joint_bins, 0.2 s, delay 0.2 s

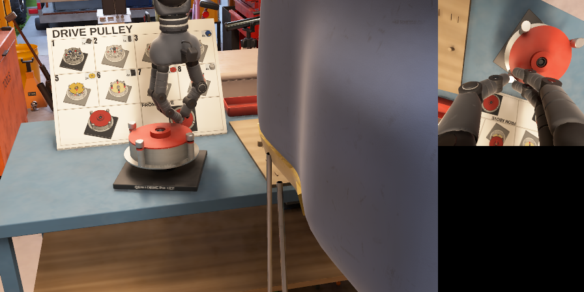R joints 96 3 -108 100 -72 3 86, 643 175 121, -1 0 -100, -18 98 0, 4, tips 0 -14 176, 15 12 178, -15 13 178. Torso joints 841. Camera -428 410 534, 87 -26 -42, -30 -95 -2

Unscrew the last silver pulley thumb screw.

121 130 137 126 120 123 200 8 128 128 128 128 128 128 128 128 128 128
